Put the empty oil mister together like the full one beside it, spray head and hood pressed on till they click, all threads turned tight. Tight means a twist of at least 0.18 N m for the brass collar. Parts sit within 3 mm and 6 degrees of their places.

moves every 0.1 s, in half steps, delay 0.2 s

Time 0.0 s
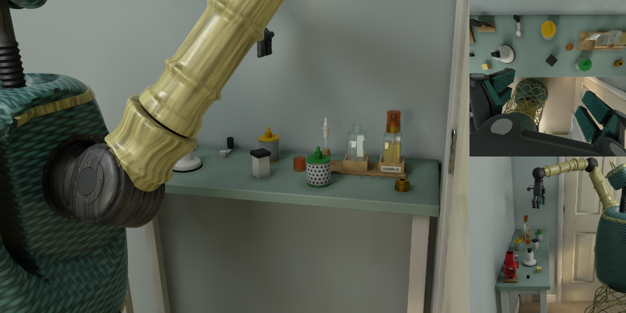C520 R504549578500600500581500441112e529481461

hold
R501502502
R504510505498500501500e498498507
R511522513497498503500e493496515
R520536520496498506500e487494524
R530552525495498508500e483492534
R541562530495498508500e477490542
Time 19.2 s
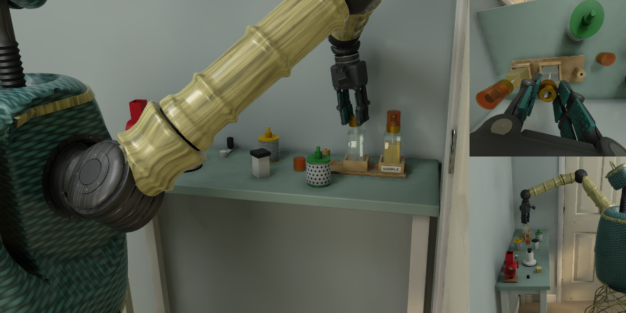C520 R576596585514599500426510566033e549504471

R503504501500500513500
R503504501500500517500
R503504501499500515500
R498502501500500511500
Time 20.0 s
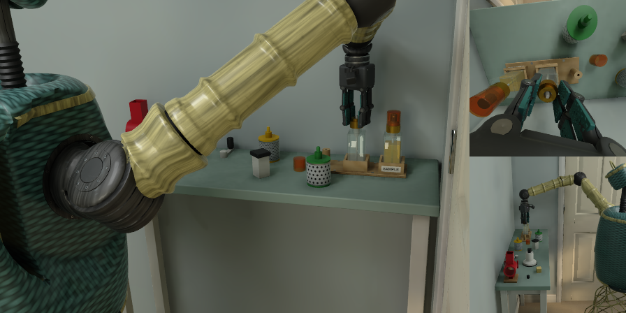C520 R577598585500600500425500566033e553510471

R497498499
hold
R497498499
hold
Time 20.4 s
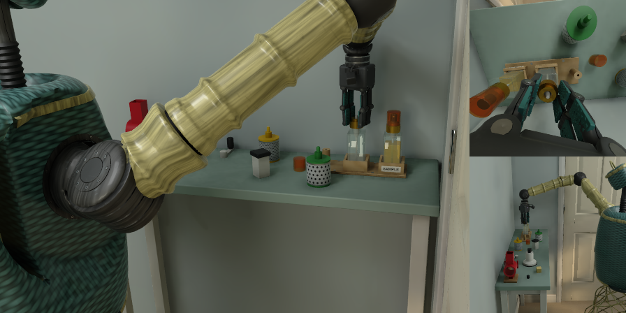C520 R577598584500600500425500566033e553510471

hold
R499506498
R499514498500506500500e506508498
R498510501500544500500e496494506
R498510501500586500500e480476514
R498510501500604500500e471466519
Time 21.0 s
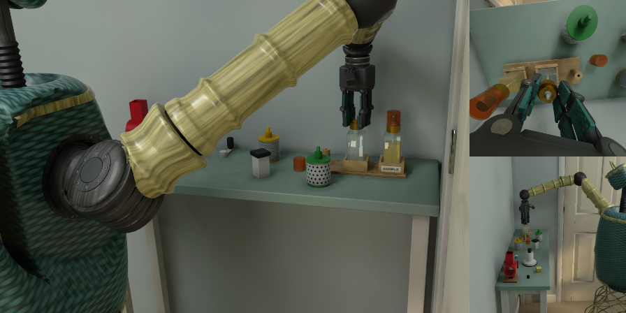C520 R577598584500600500429500571033e552509471

R497510499500606500500e470466522
R497510499498608501500e468466524
R497510499498608501500e465466528
R497510499498608501500
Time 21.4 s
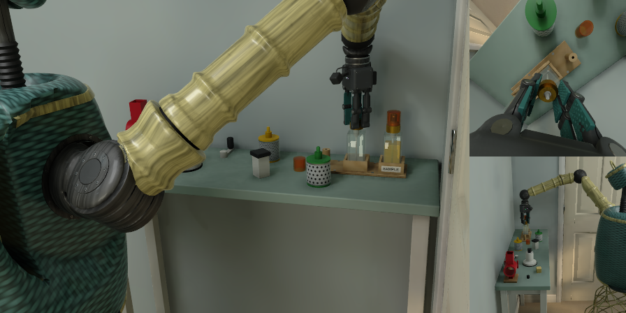C520 R577598584500600501498499600033e546501475

R497510499498608501500
R497510499498608501500
R497510499498608501500
R497510499498608501500e453472541
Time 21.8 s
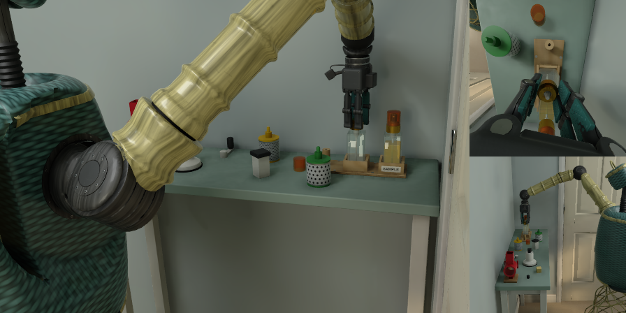C520 R577599585500600501571499570033e536493482

R497510499498608501500
R497510499498608501500
R497510499498608501500
R497510499498608501500
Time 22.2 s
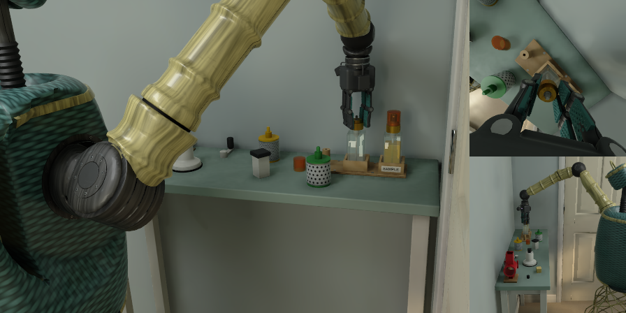C520 R577599585500600501600500497033e525486491

R497510499498608501500
R497510499498608501500
R497510499499608503500e447494553
R497510499499608503500e447498553
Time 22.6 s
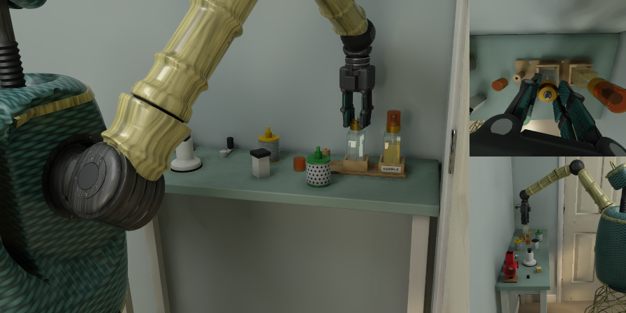C520 R577599584500600501566500425033e512482502

R497510499498608501500e444502557
R496512499498608501500
R496512499498608501500
R496512499498608501500
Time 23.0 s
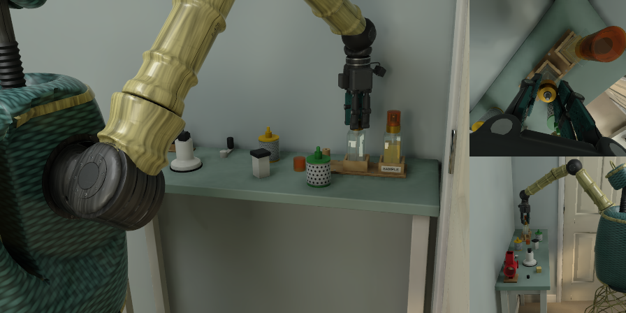C520 R577599584500600501491501400033e500482513

R497512499498608501500
R497512499498608501500
R497512499498608501500
R496512499498608501500
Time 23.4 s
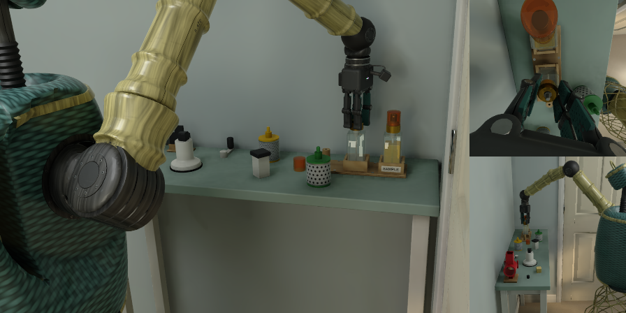C520 R577599584500600501422500438033e488485525

R496512501498606501500
R496512501498600501500
R498512501498594501500e472530540
R498512501499590503500e488516519
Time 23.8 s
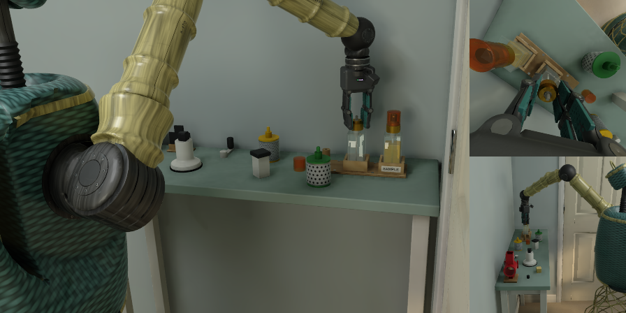C520 R577599584500600501401500513033e478492537

R497512499499590503500e498508507
R497512499500580500513e499506504
R498512501498548501500
R498506501499504503500
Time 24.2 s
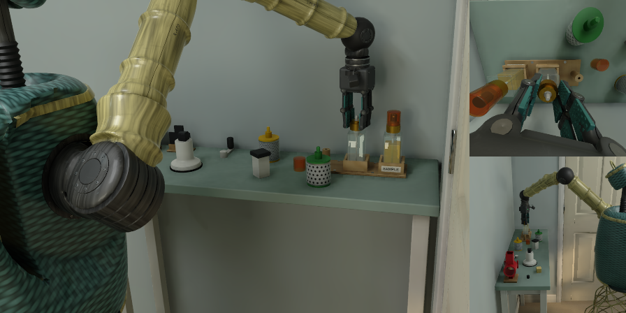C520 R577599584501600500430500572033e476494539

R498498501501450502500
R499496498500410500500
R501498497500396500500
R500500500500394500500
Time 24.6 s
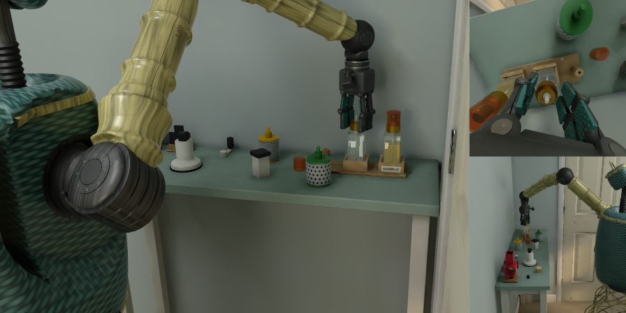C520 R577600584500600500422500562046e480491535

R498500501500394500500
R498498501500394500500
R500498500501394502500e559478440
R500500500501394502500
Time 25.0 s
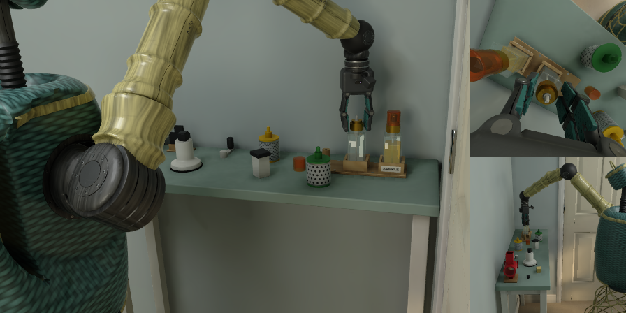C520 R577600584500600500401500486046e489485524

R502500499500394500500
R500498500500394500500
R498498501500394500500
R499500498501394502500e563502441
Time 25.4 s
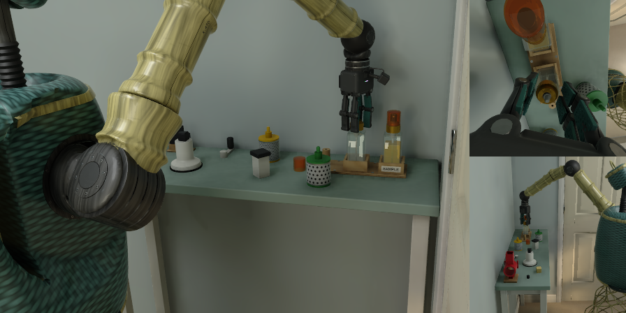C520 R577600584500600500442500418046e502482512

R499502498501394502500
R500500500500394500500
R498498501500394500500
R498498501500394500500e564520447
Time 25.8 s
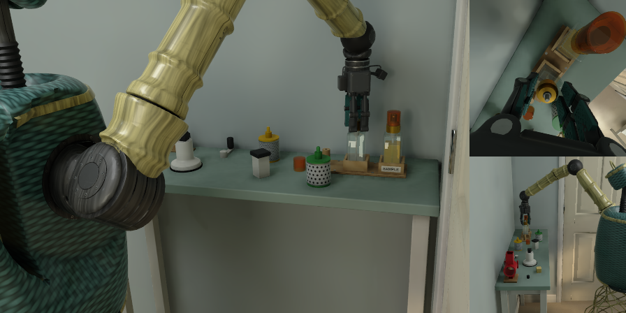C520 R577601584500600500520500402046e515483500

R500500500501394502500
R502502499501394502500
R500500500500394500500
R496498501500394500500
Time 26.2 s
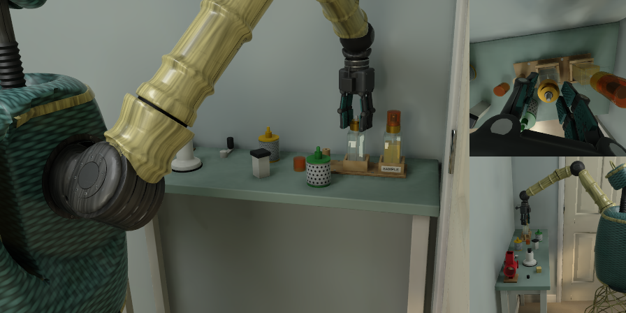C520 R577600584500600500585500447046e528488489

R496498499500394500500
R500500500500394500500e552538462
R500502500500394500500
R500502500501394502500
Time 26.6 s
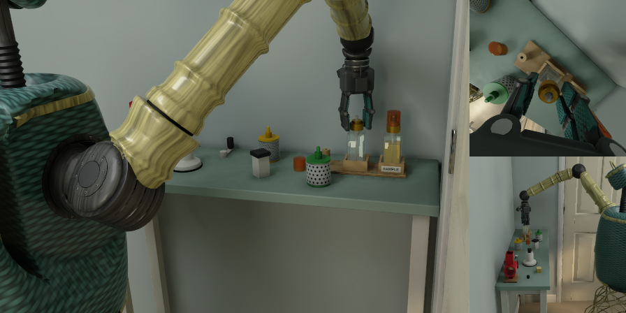C520 R577600584500600500597500526046e539495481

R498500501500394500500
R498498501500394500500
R498498501500394500500e536540476
R500500500500394500500
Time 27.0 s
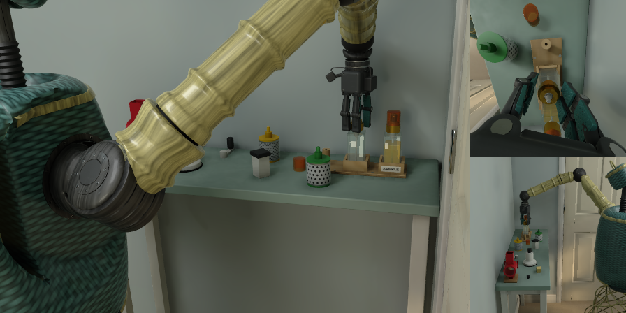C520 R577600584500600500548500588046e547503475

R500500500500394500500
R498500501500394500500e528538483
R496500501500394500500
R498502501501394502500
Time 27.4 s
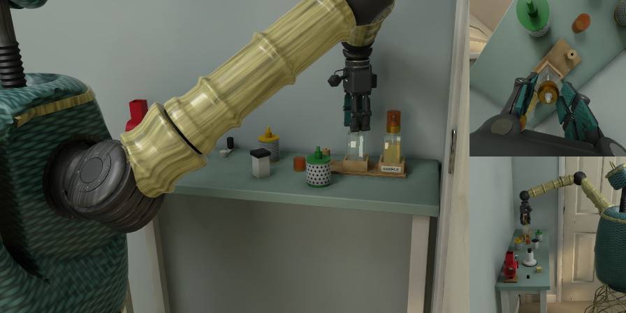C520 R577600584501600500469500595046e554512471

R500500500498394501500
R500500500500406500477e520530491
R498498501500444500500
R497500499500480500500
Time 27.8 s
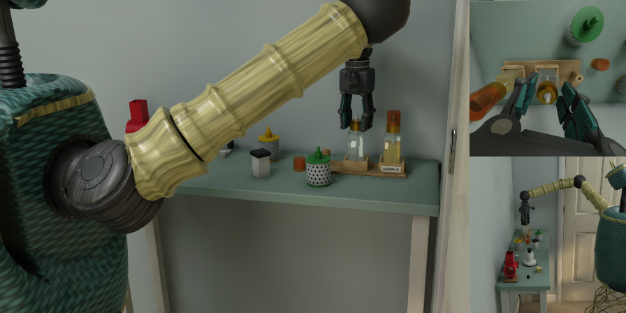C520 R577600584500600500411500545046e559518468

hold
hold
hold
hold
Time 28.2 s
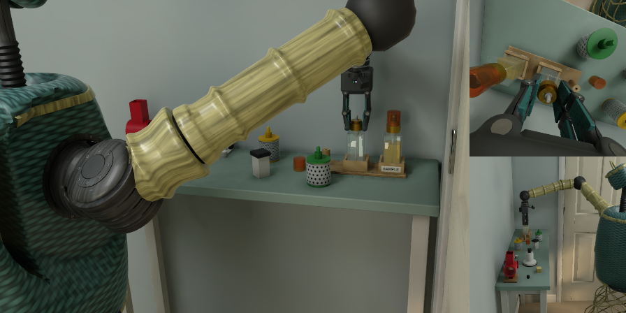C520 R577600584500600500404500529033e559519468

R498500501500544500500
R498500501500588500500e486478507
R498500501500606500500
R497500499500608500500
R497500499500608500500
